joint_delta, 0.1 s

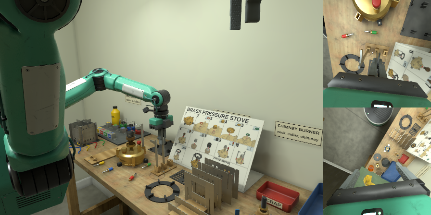R joints 3 147 6 67 -37 115 -148, 402 -533 602, 0 0 -100, 65 76 0, 110. L joints 110 18 -109 91 -71 77 166, 594 23 144, -1 -1 -100, 99 14 -1, 4. Torso joints 605. Base. Camera 36 -802 548, 55 80 -23, 82 -57 -4

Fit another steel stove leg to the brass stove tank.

R501500500500500500500500 L511503507500508511499496 B500500500
